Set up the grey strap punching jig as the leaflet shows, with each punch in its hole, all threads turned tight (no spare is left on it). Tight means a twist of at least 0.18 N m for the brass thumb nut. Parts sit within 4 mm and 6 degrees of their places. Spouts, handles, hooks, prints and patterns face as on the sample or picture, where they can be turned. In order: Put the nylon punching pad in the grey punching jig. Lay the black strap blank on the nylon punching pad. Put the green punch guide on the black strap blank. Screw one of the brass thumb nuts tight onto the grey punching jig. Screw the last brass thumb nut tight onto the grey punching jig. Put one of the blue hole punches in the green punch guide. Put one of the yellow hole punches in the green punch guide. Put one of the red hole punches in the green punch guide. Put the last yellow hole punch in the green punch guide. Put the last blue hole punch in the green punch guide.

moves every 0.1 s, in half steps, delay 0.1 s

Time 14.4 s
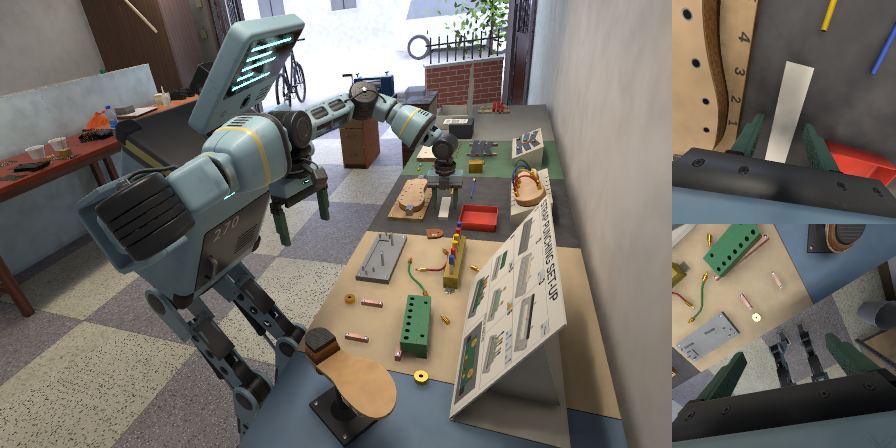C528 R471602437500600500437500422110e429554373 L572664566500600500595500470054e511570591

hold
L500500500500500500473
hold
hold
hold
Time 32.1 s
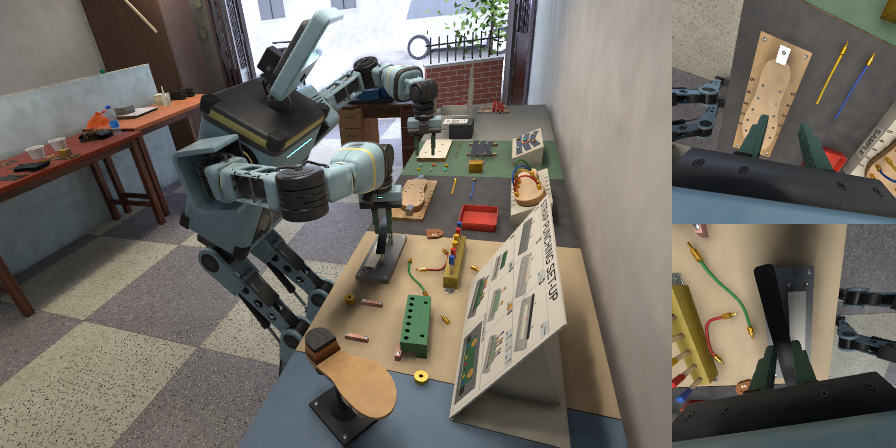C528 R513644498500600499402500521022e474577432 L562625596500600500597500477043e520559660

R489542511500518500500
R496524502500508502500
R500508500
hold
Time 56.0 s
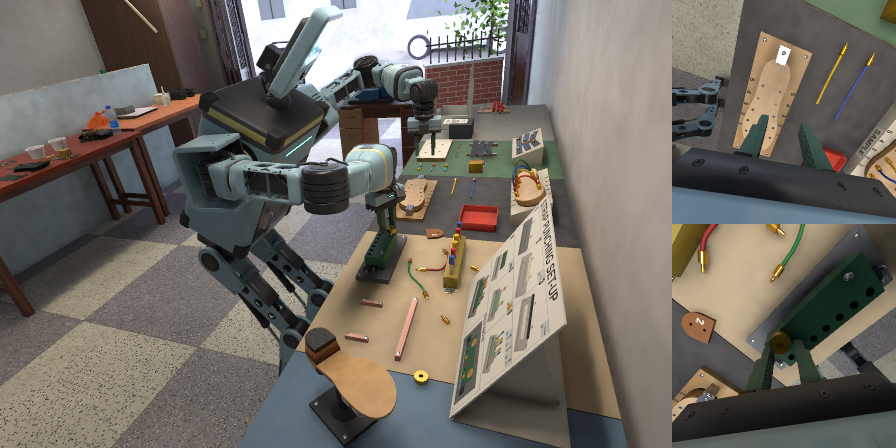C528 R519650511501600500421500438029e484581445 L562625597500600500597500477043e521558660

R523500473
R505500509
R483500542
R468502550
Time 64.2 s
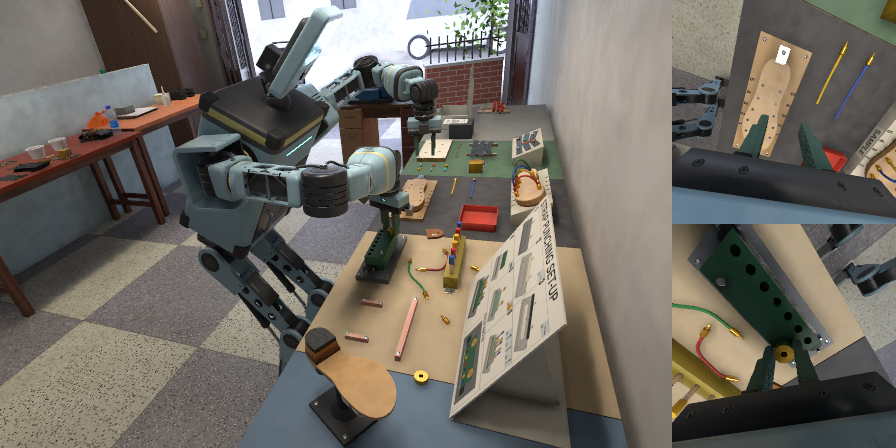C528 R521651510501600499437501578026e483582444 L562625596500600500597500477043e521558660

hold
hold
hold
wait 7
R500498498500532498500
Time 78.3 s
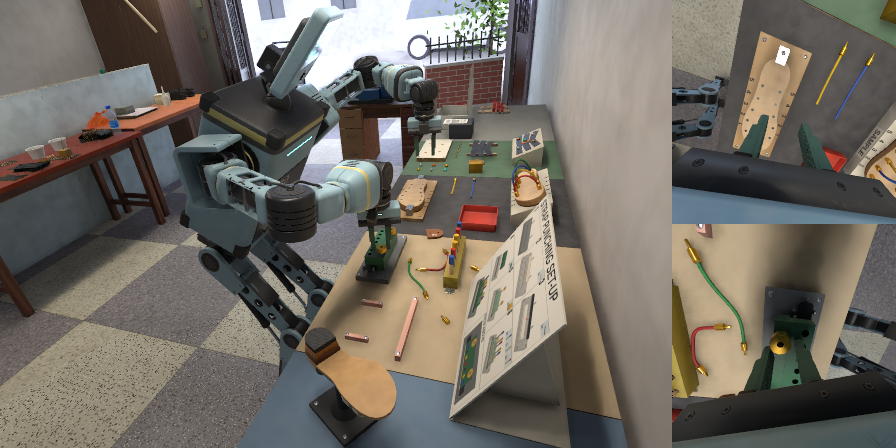C528 R511650487499600500400499500030e466584425 L562625597500600500597500477043e521558660

R506500483
R513500527
R511500559
R502500550
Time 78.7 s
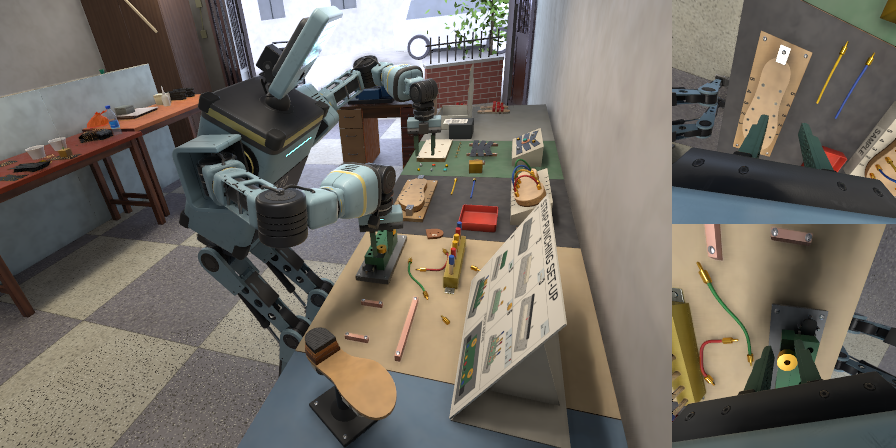C528 R512650483498600500400498500030e464584424 L562625596500600500597500477043e521558660

R494500515
R487502473
R491502443e458492467
R500500450
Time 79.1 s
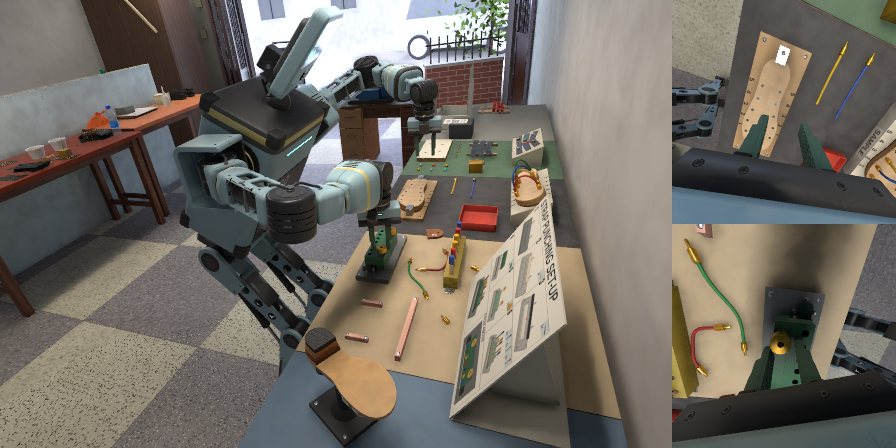C528 R511650487498600500400498500030e466585425 L562625597500600500597500477043e521558660

R506500483
R511500525
R509500559
R502500552
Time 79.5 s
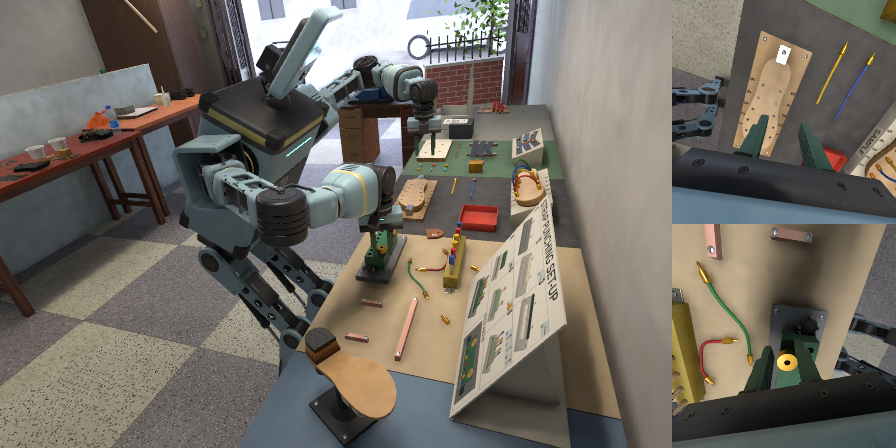C528 R512650485498600500400498500030e467584426 L562625596500600500597500477043e521558660

R494500517
R487500473
R491500441
R498500450
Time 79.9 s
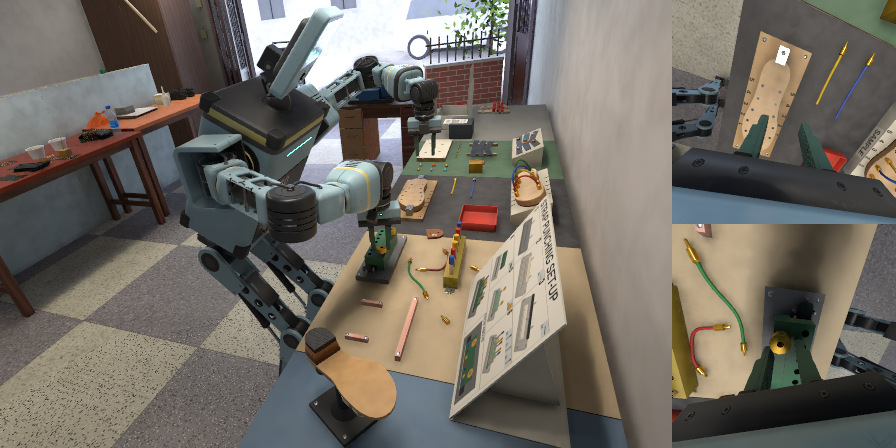C528 R511650487499600500400499500030e466584425 L562625597500600500597500477043e521558660

R507502487
R514500529
R511500555
R501500544e529494523
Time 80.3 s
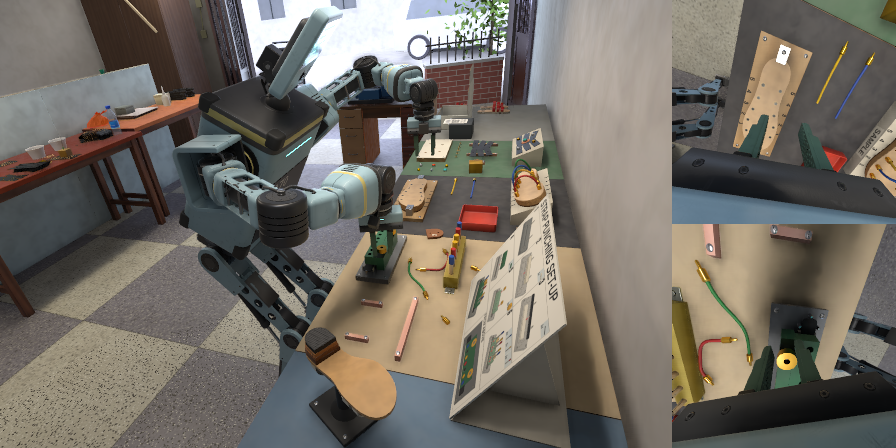C528 R512650484498600500400498500030e465585424 L562625596500600500597500477043e520558660

R493500509
R489500473
R492500449
R499500458
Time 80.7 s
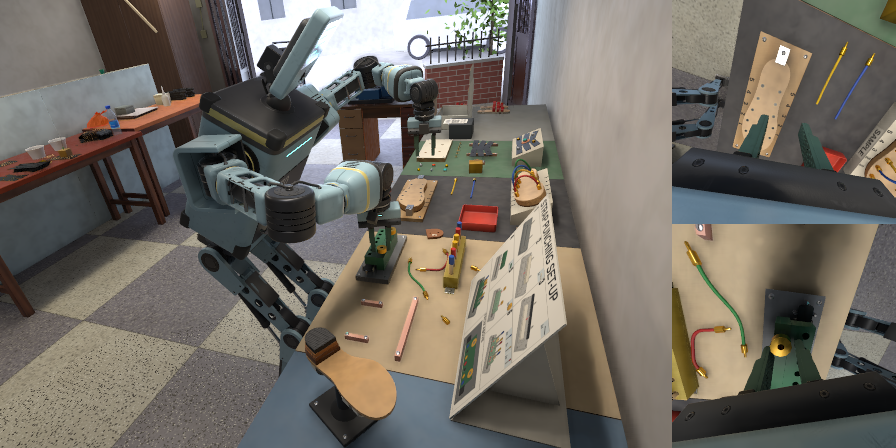C528 R511650487499600500400499500030e466584425 L562625597500600500597500477043e521558660

R507500493
R512500529
R508500549
R505500538
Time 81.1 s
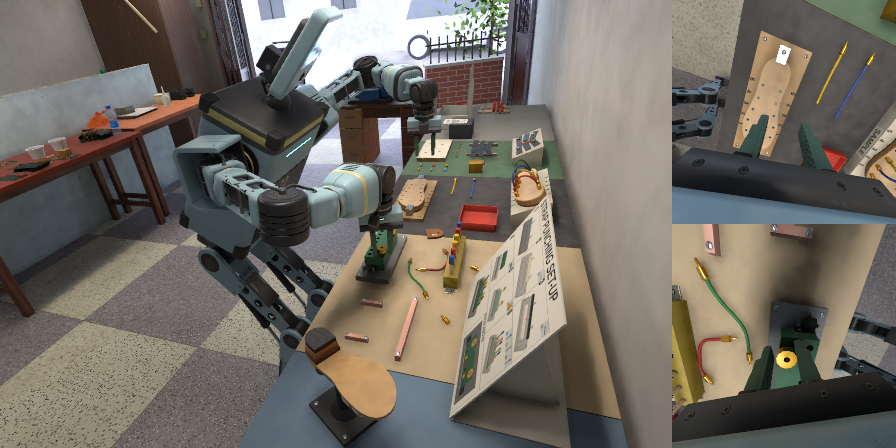C528 R512651484498600500400498500030e465584425 L562625596500600500597500477043e521558660

R498500504
R496500484
hold
hold
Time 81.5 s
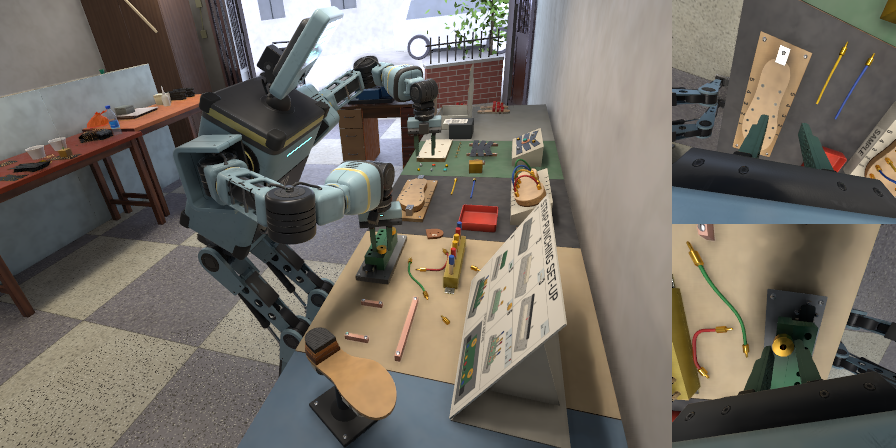C528 R512651487498600500400498500029e466585426 L562625596500600500597500477043e521558660

hold
hold
hold
R494500501
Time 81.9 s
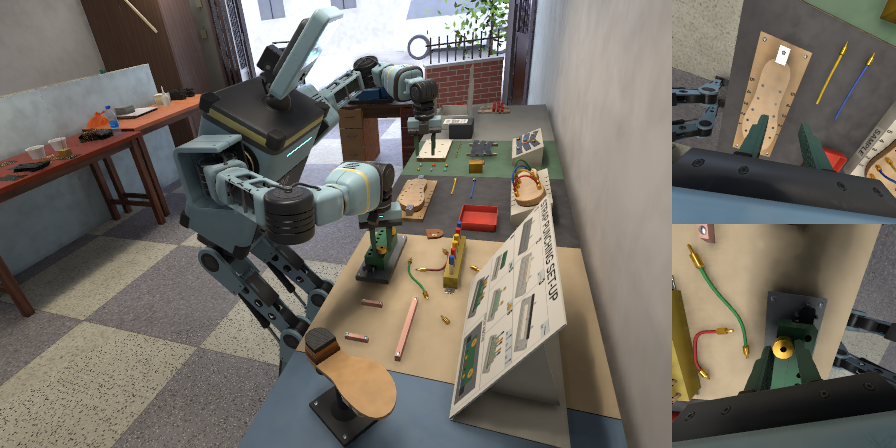C528 R512651487498600500400498500029e466585426 L562625596500600500597500477043e521558660

R492500497
R493500475
R495500458
R501500478
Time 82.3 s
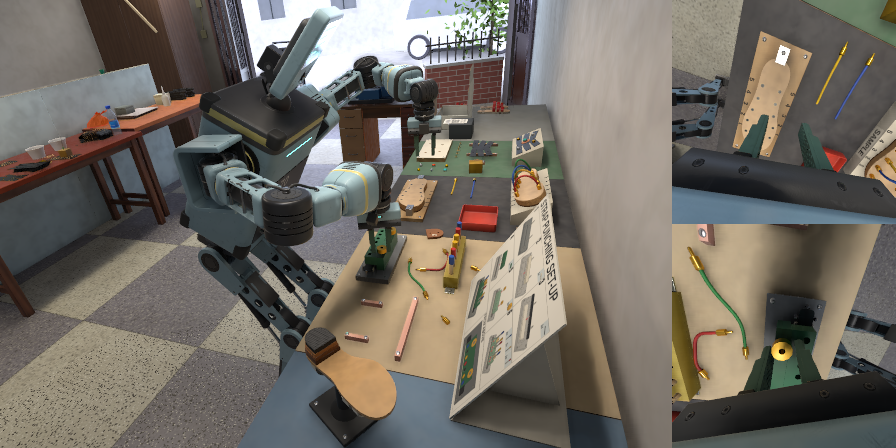C528 R511650485499600500400499500030e465585424 L562625597500600500597500477043e520558660

R509502509
R513500539e533494526
R506500548
R497500523
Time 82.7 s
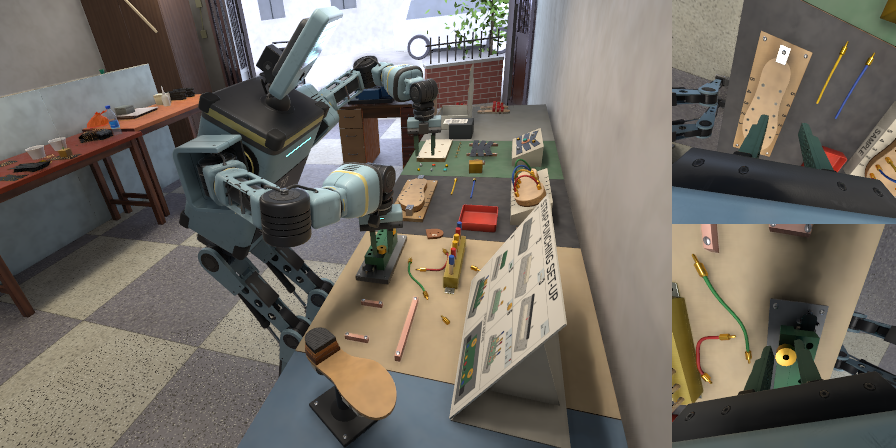C528 R512651487498600500400498500030e468584427 L562625596500600500597500477043e521558660

R489500489
R489500459
R494500452
R501500478
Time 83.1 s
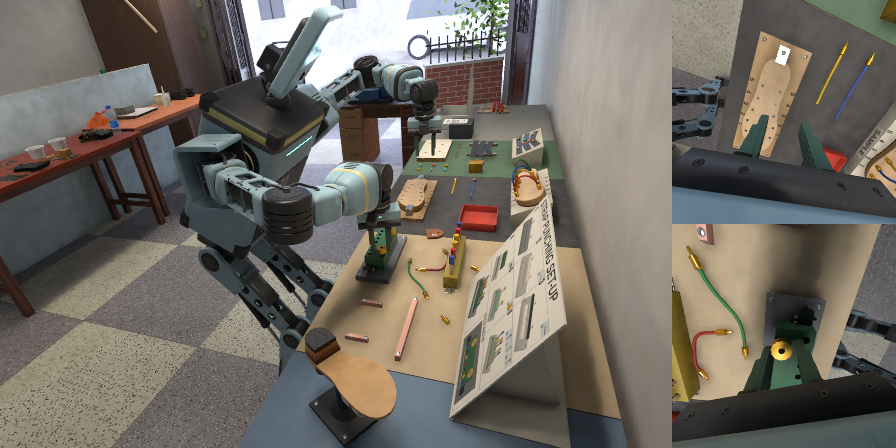C528 R511651485499600500400499500030e465584424 L562625597500600500597500477043e521558660

R509500511
R511500539
R506500546
R497500523
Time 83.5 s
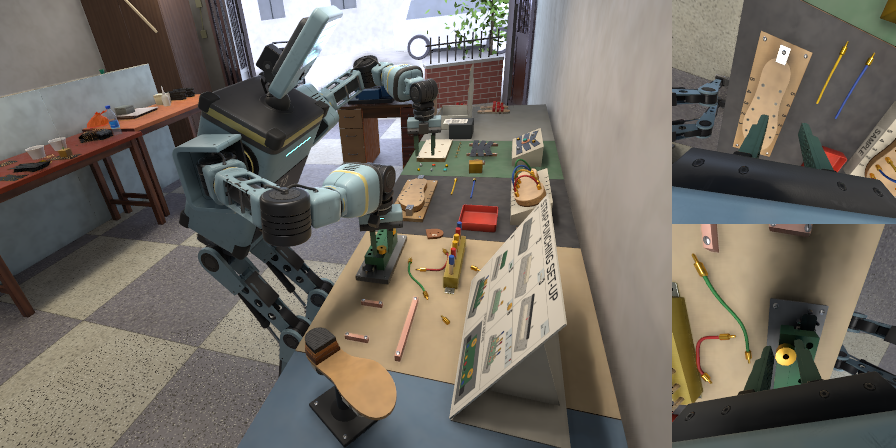C528 R512651487498600500400498500030e467585427 L562625596500600500597500477043e521558660

R489500489
R489500461
R494500452e469494478
R501502478e489492491
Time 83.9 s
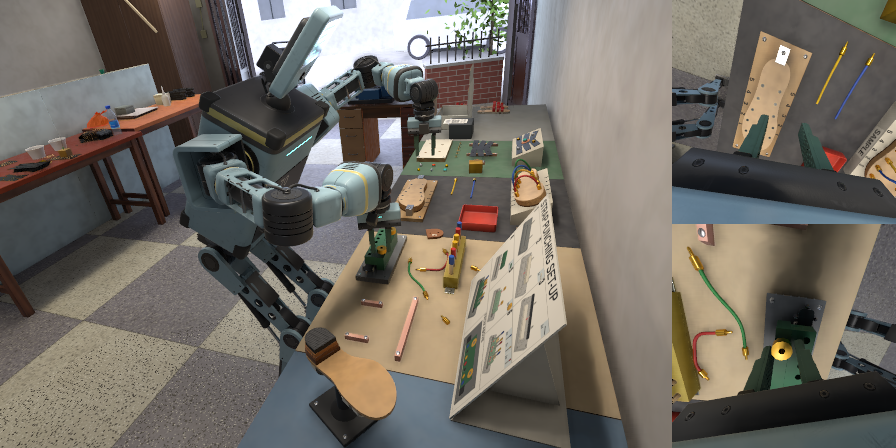C528 R511651484499600500400499500030e463584423 L562625596500600500597500477043e521558660

R509502511
R513500539
R506500548
R497498523
